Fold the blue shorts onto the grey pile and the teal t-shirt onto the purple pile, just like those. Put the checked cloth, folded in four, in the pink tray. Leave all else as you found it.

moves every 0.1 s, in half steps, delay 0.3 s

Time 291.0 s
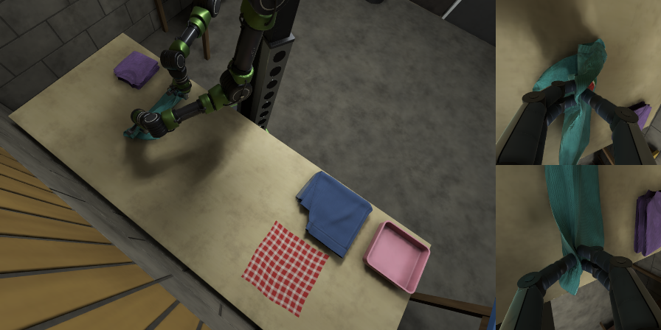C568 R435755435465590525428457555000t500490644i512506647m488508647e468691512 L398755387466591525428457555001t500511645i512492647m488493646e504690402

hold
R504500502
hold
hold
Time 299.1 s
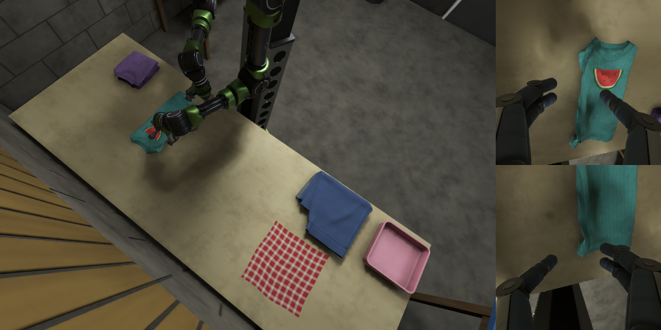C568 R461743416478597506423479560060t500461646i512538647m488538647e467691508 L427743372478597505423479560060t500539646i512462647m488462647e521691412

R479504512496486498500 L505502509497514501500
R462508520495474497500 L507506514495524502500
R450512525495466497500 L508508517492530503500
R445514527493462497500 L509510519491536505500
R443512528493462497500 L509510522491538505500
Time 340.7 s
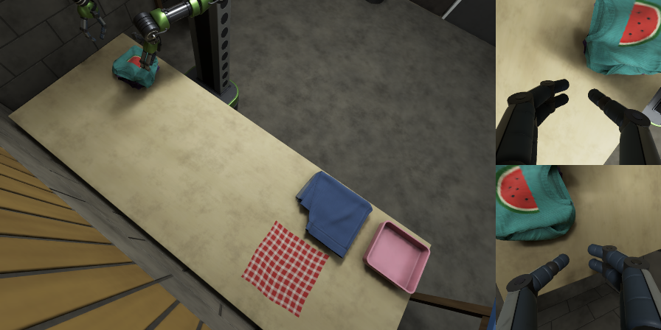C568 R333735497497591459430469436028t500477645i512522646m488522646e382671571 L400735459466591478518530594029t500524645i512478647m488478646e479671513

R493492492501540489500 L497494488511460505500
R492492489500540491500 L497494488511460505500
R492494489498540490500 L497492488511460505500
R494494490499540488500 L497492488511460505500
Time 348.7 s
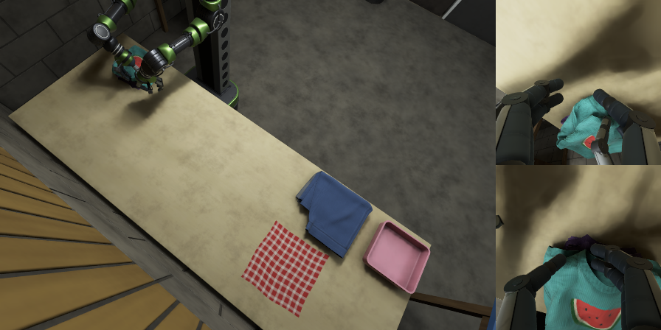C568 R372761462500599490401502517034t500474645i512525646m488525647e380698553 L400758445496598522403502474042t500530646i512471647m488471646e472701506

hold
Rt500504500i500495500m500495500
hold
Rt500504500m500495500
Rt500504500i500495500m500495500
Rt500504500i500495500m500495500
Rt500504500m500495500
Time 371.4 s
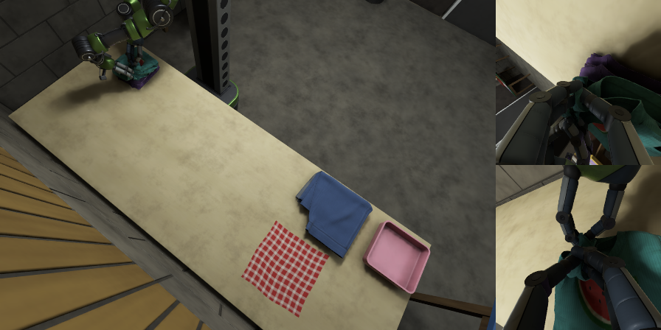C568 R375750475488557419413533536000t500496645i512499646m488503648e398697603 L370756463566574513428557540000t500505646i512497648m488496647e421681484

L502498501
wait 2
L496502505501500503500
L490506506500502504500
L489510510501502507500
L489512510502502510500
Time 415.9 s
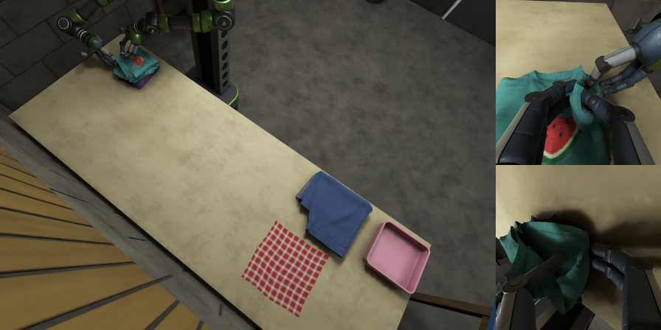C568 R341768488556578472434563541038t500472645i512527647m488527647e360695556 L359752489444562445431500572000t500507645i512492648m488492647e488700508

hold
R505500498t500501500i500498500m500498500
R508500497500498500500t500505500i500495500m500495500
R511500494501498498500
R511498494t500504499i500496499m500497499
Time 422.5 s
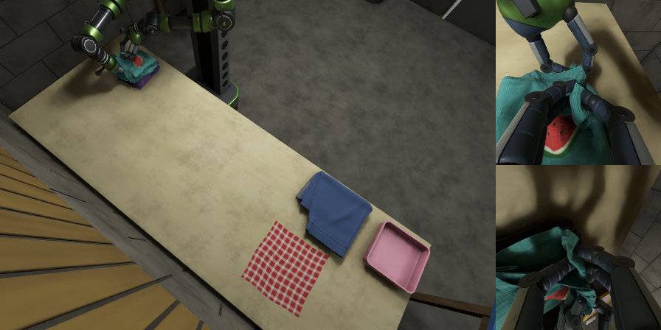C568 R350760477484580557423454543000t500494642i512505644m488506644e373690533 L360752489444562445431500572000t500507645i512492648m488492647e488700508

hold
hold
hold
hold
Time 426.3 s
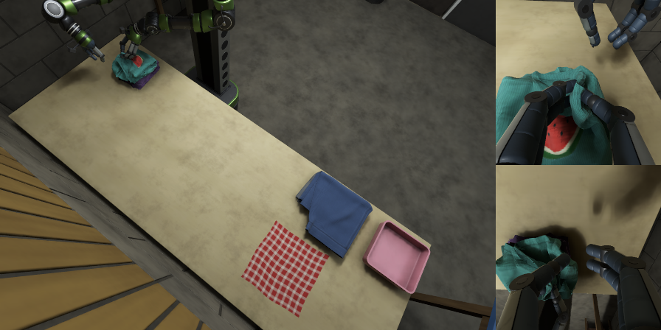C568 R331748479511599503413509549022t500480645i512519647m488519646e366696552 L360752489444562445431500572000t500507645i512492648m488492647e488700508

R465502528485502491500
R481502517
R492500507496500498500
hold
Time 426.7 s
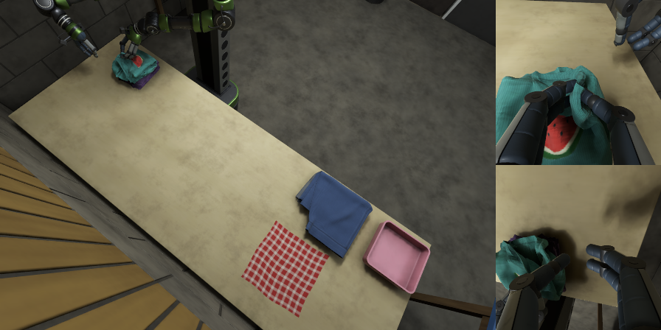C568 R322749486520597489415523548022t500480645i512519647m488519646e362696555 L359752489444562445431500572000t500507645i512492648m488492647e488700508

hold
hold
R507504499504500497500t500504500i500495500m500496500
R513508495505498494500
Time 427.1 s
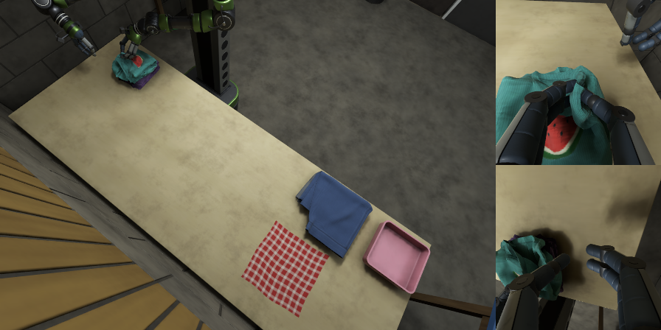C568 R321749486521597488415524548022t500480645i512519647m488519646e362696556 L360752489444562445431500572000t500507645i512492648m488492647e488700508

R520516490510496489500t500504500i500495500m500495500
R527520486513494486500t500504500i500495500m500495500
R530524483514494484500t500502500i500499500m500499500
R532526484515494483500t500506498i500495498m500496499
R533524482514494484500t500502500i500498500m500498500
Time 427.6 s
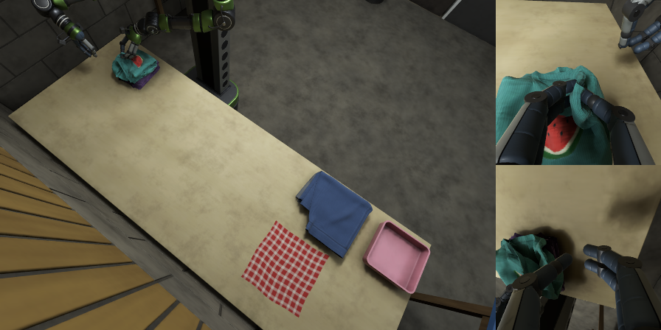C568 R323751485526596492416526547013t500484645i512514647m488514646e360694553 L359752489444562445431500572000t500507645i512492648m488492647e488700508

R534522483516494485500t500505498i500495498m500496498
R536520484516494490500t500510496i500491497m500492497
R537516482515494492500t500501500i500499500m500499500
R537516482515494492500t500503499i500498499m500497499
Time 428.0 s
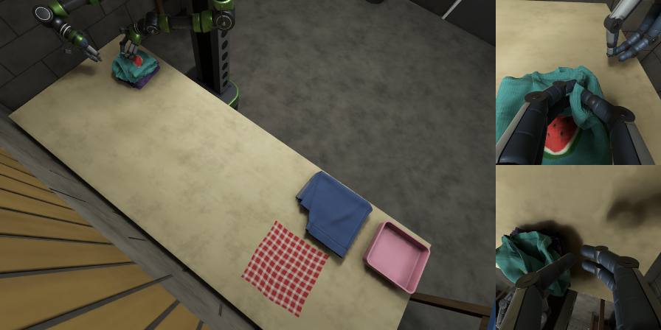C568 R329756482535594502417530547006t500488645i512511646m488511646e356691547 L359752489444562445431500572000t500507645i512492648m488492647e488700508

R537514482515494492500t500494503i500505502m500504502
R540510481515496496500
R541504479515496501500
R541500479514498504500
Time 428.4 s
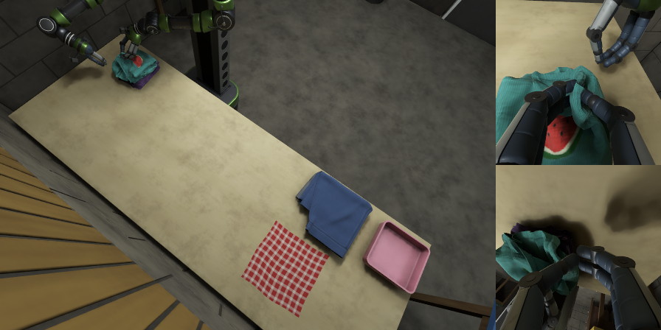C568 R335759479541590513417531547000t500493643i512507645m488507645e354688540 L360752489444562445431500572000t500507645i512492648m488492647e488700508

R539500479513498506500
R539506479513498506500
R537510478514498509500
R531512481512498508500
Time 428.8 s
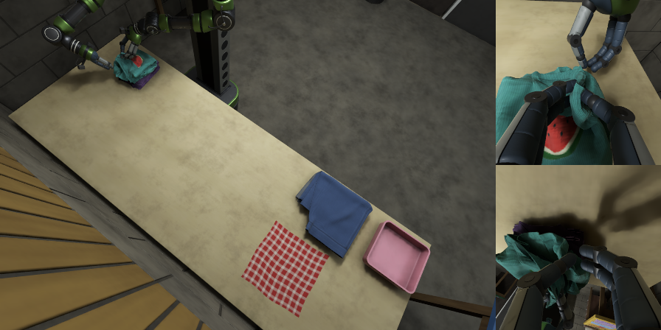C568 R342760476540589522416526547005t500488645i512510646m488510646e356686536 L359752489444562445431500572000t500507645i512492648m488492647e488700508

R523508484508500506500
hold
hold
R504498502
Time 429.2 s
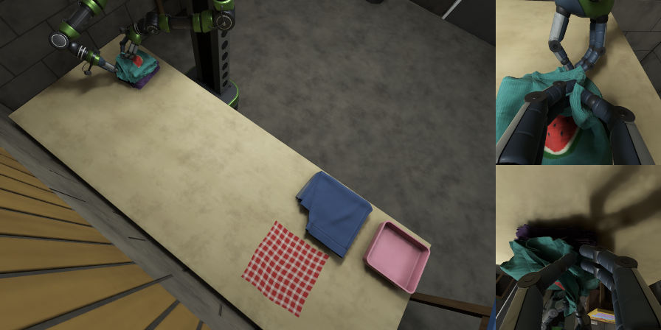C568 R348762472536589529414519548005t500488645i512510646m488510646e357685531 L360752489444562445431500572000t500507645i512492648m488492647e488700508

hold
hold
L495498497504500497500
L488498492505500494500
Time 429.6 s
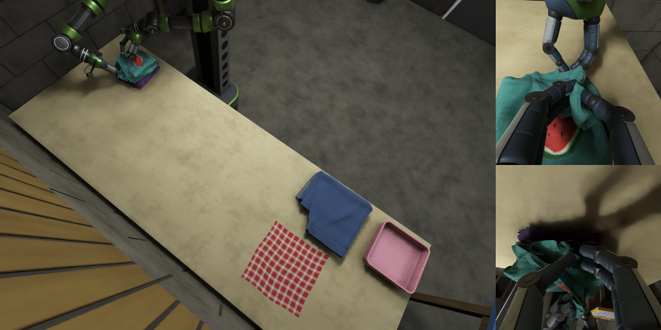C568 R349762471535589530414518549005t500488645i512510646m488510646e358685531 L360752489444562445431500572000t500507645i512492648m488492647e488700508

L476498484510500487500
L472498480515498483500
L467506480517496482500
R500500500 L471514482518496480500
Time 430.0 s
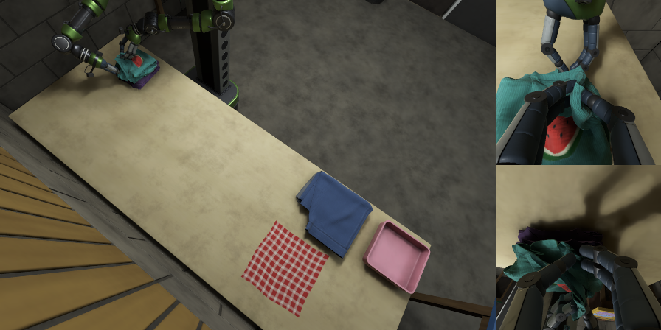C568 R349762471535589530414518549005t500488645i512510646m488510646e358685531 L358752488445564447431500572000t500507645i512492648m488492647e485701509

R499500497 L474524485517494482500
R498498495 L480524486519494483500
R494496489 L485526489521494483500
R490494484 L492522489521496483500
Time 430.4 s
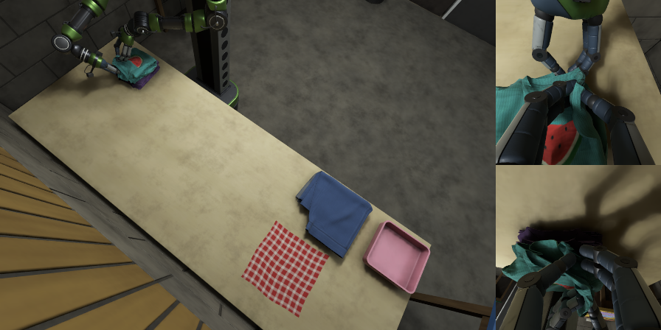C568 R349762471536589530414518549005t500488645i512510646m488510646e358684531 L353754484454575453429501571000t500507645i512492648m488492647e475701508

R484494483497500501500 L495514491519496483500
R480492486496500500500 L496506494519494483500
R479490488493500501500 L498504495519494483500
R479488488493502501500 L497502496519492483500
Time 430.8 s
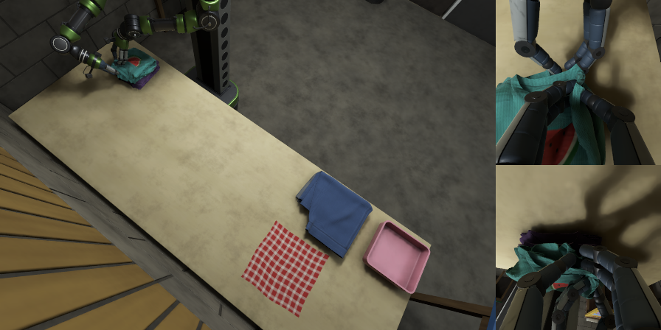C568 R347762469536588530414518549005t500488645i512510646m488510646e355681527 L350759482464585461427500568000t500507645i512492648m488492647e467701507

R480488491491502500500 L498504495519492483500
R479488492491502500500 L496502494517492482500
R476488500490502502500 L498502495516494485500
R472488509489502504500 L500500496513494486500
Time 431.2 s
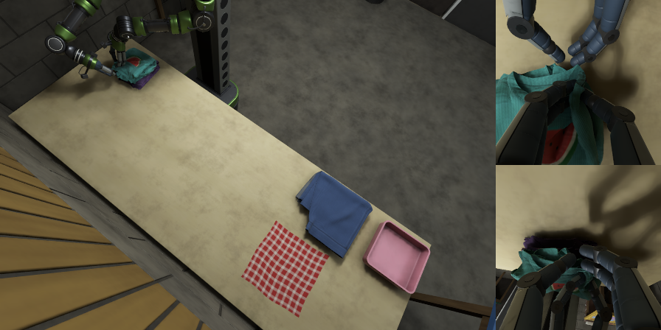C568 R343761466535590526415519548005t500488645i512510646m488510646e353679526 L350760481475592471424500565000t500507645i512492648m488492647e461700505

R468488520488502503500 L501500498510496489500
R466486526485504504500 L501500498507496490500
R464486529485504504500 L500502500506496492500
R462484529485504504500 L501500498506496492500
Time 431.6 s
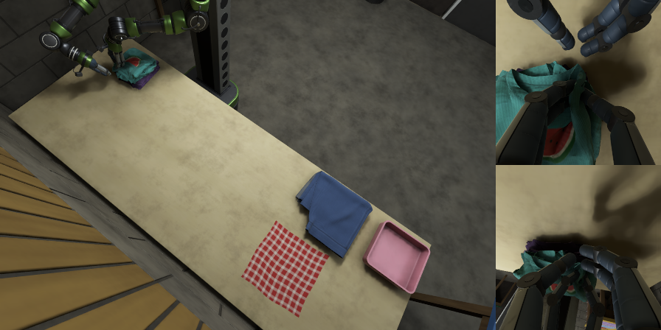C568 R338759466535592520415521548005t500488645i512510646m488510646e352682530 L349760480485596479422501562000t500507645i512492648m488492647e455699503

R463484527487502505500 L501502498508496493500
R465486528487504505500 L501500498508496493500
R465486528487504505500 L501500498508496493500
R464486529485504504500 L501500498506496492500
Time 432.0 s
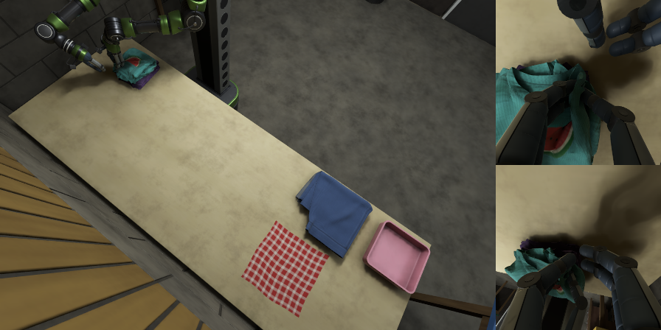C568 R331757471533594511416524548005t500488645i512510646m488510646e353686537 L349761480490598482421503561000t500507645i512492648m488492647e452699502

R463486527485504504500 L501502498506496492500
R465488528487504505500 L501500498506496492500
R471488524489502504500 L501500498505498494500
R478490518492502503500 L503500499504498495500
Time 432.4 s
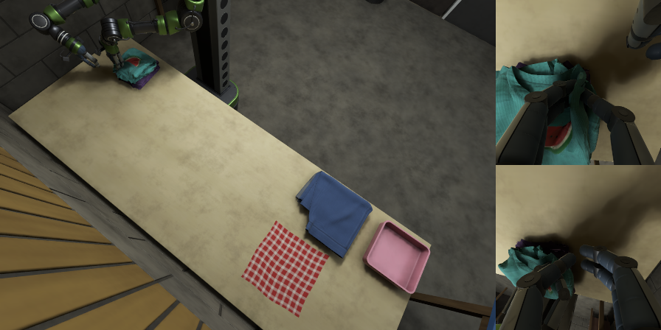C568 R324754475530595502416526548005t500488645i512510646m488510646e353689543 L349761480496599487419504559000t500507645i512492648m488492647e449698501

R489494510495500502500
L502500501
hold
hold
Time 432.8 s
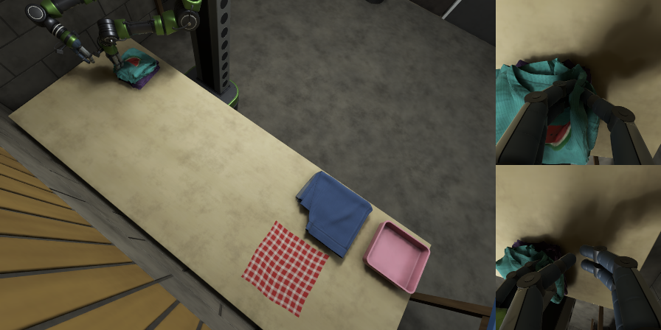C568 R319753479529596495416528547005t500488645i512510646m488510646e353690546 L349761480499599489419506558000t500507645i512492648m488492647e447697500

hold
hold
hold
R503496499
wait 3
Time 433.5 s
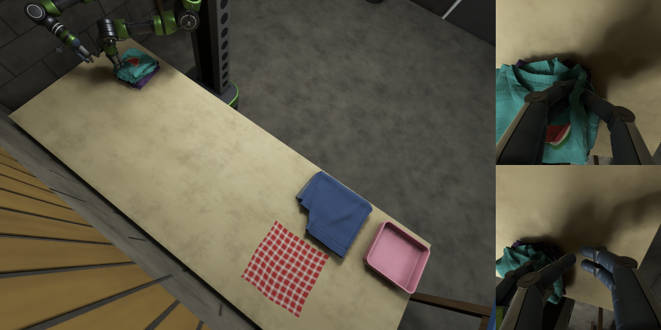C568 R319753479528596494416528547005t500488645i512510646m488510646e353690547 L349761480500599490418506558000t500507645i512492648m488492647e447697500

Lt500477487i500522489m500519491
Lt500486492i500513493m500511494
Lt500504498i500496497m500495498
Lt500517500i500484499m500485500
Lt500520501i500482499m500483500
Lt500517501i500484500m500483501
Lt500507500i500491500m500487500
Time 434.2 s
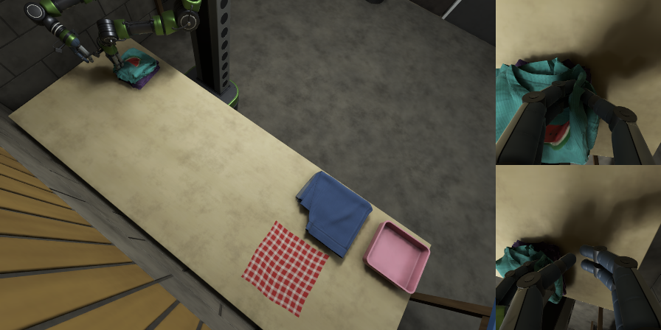C568 R319752479528596494416528547005t500488645i512510646m488510646e353690546 L349761480500599490418506558007t500512644i512488646m488488645e447697500

Lt500501500i500497500
Li500500501
L502498501i500501501m500500501
Lm500504501
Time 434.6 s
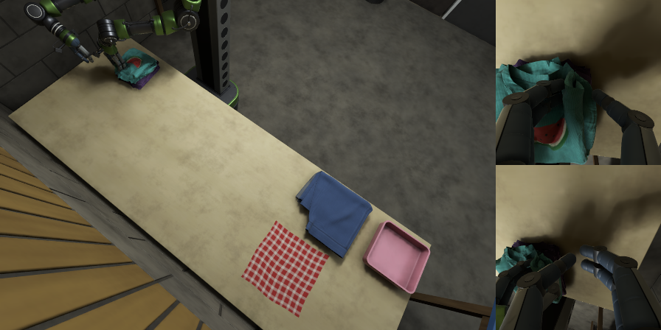C568 R319752479528596494416528547005t500488645i512510646m488510646e353690547 L349761480500599490418506558038t500527645i512474646m488471646e447697500

Lm500505500
hold
L502498501m500503500
Lm500503500
L500498500
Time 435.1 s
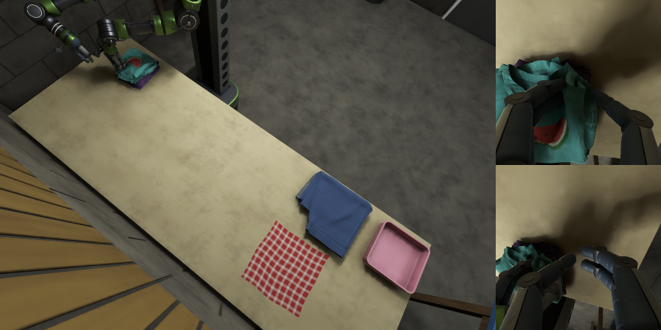C568 R319752479528596494416528547005t500488645i512510646m488510646e353690547 L349761480500599490418506558035t500527645i512475647m488473646e447697500

hold
L499498502m500502500
hold
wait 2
R505492504496502503500t500498500i500503500m500503500 L504484500499500502500
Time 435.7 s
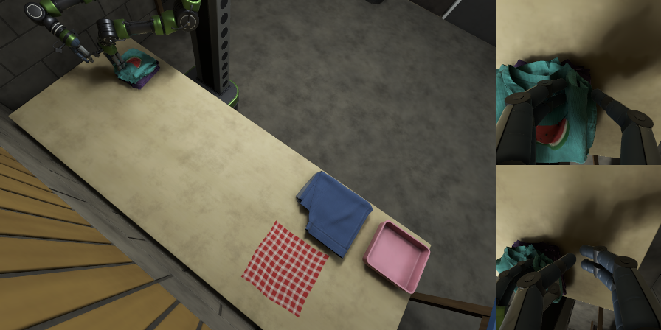C568 R319752479528596494416528547005t500488645i512510646m488510646e353690547 L349761480500599490418506558034t500527645i512475647m488476647e446697500

R504484511495502506500t500489500i500511500m500511500 L505468498496500503500m500500499
R505472518490504511500t500486500i500514500m500514500 L506448496495500506500m500499500
R506464520490504513500 L511436492494500508500
R506464520490504513500 L526436481496498509500
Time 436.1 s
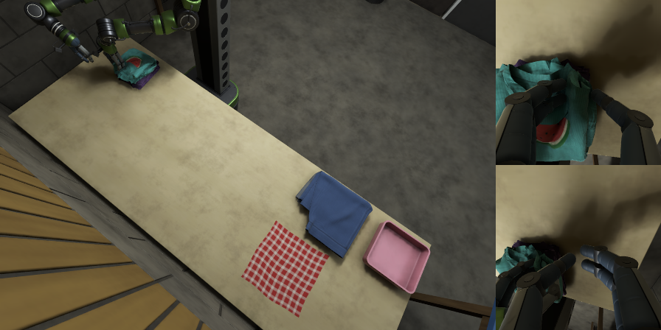C568 R319751480527596493416527547011t500485645i512514646m488514646e354691548 L349759480499599489418505558034t500527645i512475647m488476646e447697500

R506468520491504514500 L540440470499496511500
R507472519492504512500 L548446463502494510500
R507472519492502512500 L552448460502494510500
R506472516492502512500 L552450460502494510500
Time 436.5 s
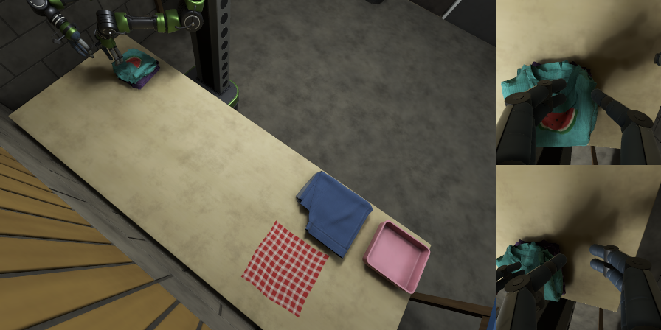C568 R319746483519597486415523548033t500474645i512524646m488525646e361695554 L352748477494599487418502557034t500527645i512475647m488475647e453699501

R505472518492502512500 L551452462502494510500
R506476516496502509500 L544458468503494508500
R503482512497502507500 L533468476502496505500
R504490506 L520480485
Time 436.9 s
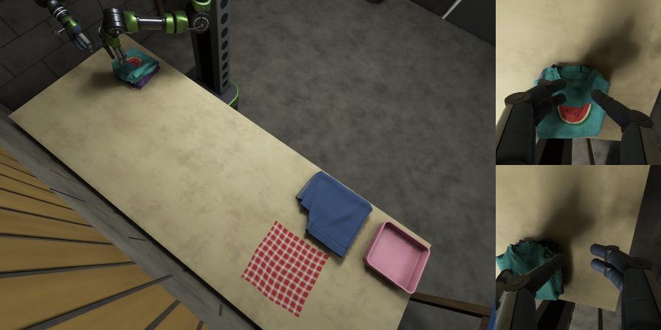C568 R320742485512598482414520548034t500474645i512525646m488525646e364697558 L360740471488599488416497554034t500527645i512475647m488475647e459700502

hold
R502496501 L503498499
hold
hold
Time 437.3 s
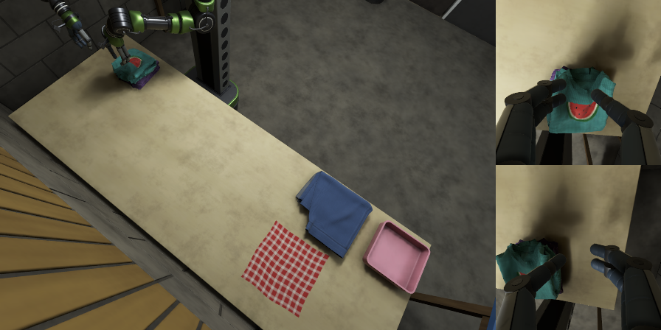C568 R320739487508598480414517548034t500474645i512525646m488525646e368698560 L365735466485598489415493552034t500527645i512475647m488475647e463701502

hold
hold
R501500503 L503502504t500508500i500491500m500491500
R498498504499500502500 L502504505t500517500i500483500m500482500
R497498505 L500508509501498498500t500524500i500476500m500476500
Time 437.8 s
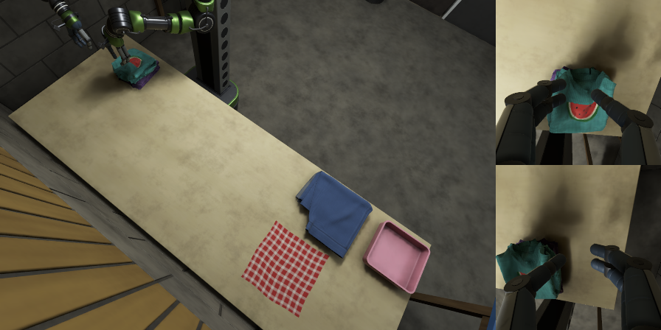C568 R320739487508598480414517548034t500474645i512525646m488525646e368698560 L365735466485598489415493552034t500527645i512475647m488475647e463701502

R497496505496500503500 L500512513502498496500t500526500i500473500m500473500
R497498505 L500514513503498495500t500522500i500478500m500478500
R497496507498500504500 L500514513503500495500i500486499
R497496507498500504500 L500512513503500495500i500494499
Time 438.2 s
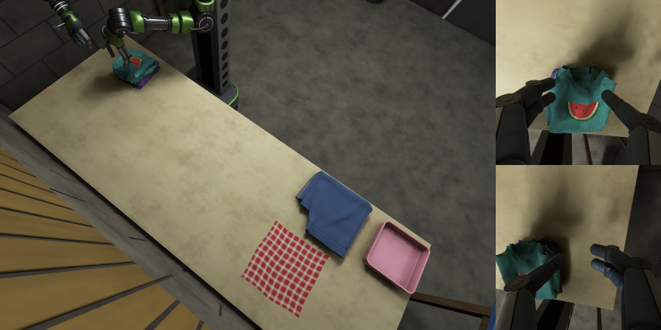C568 R319738488507597479414517548034t500474645i512525646m488525646e368698561 L365736468487598489414494551081t500550646i512452647m488452647e463701503

R497496507 L499514515
R495498506498502504500 L499514515502500496500
R495498506 L500514513504500495500
R495496506498500504500 L502514514
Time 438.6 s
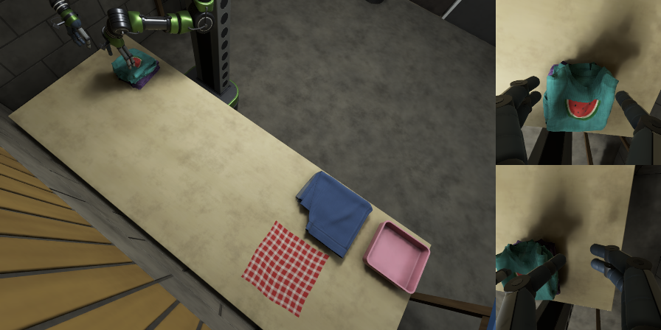C568 R318738489506597478414516548034t500474645i512525646m488525646e368698562 L364739470490599490414496551107t500563646i512438647m488439647e462701503

R497496507496500503500 L502514514503500495500
R497496507 L499514515503498495500
R497496507498500504500 L499512515
R495496506498500504500 L500514513502500496500
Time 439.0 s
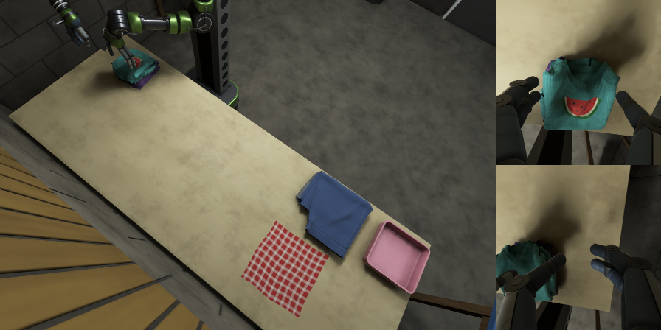C568 R317738490504597476414515548034t500474645i512525646m488525646e369699562 L364742472493599492414498551108t500563646i512438647m488439647e462700503

R497496505498500504500 L501514512502500496500
R497496505498502504500 L502516510504500495500
R497496505497502505500 L503516508506498496500
R497496507497500505500 L503518508506498496500
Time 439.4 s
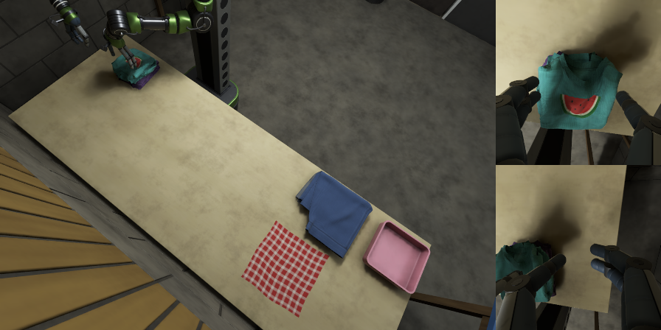C568 R316737491502597475414514548034t500474645i512525646m488525646e369699563 L364745475496600493414500551108t500563646i512438647m488439647e461700503

R497496507497500505500 L504518506505498498500
R497494507497500505500 L504518506505498498500
R497494507 L504518506505498498500
R497494505498500504500 L504514506
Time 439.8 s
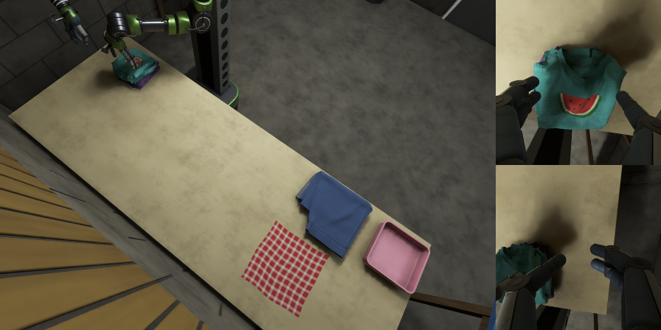C568 R315737492499596474413512549034t500474645i512525646m488525646e370699564 L364748476498600497413500550108t500563646i512438647m488439647e460700502

R498496504498500504500 L503510504503500499500
L503506504503500499500
hold
hold
